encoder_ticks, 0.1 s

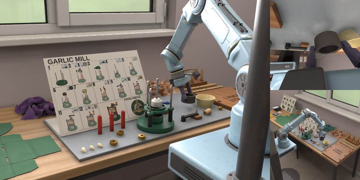R joints 17 54 6 89 -41 67 -45, 559 -173 840, -33 -18 -93, 49 -87 0, 63. Torso joints 531. Base. Camera -412 693 1252, 81 -50 -29, -52 -85 1
2243,2662,2111,3055,1576,2808,1537,63,531,0,0,2048

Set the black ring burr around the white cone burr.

2222,2599,2115,3087,1594,2855,1552,58,531,0,0,2048
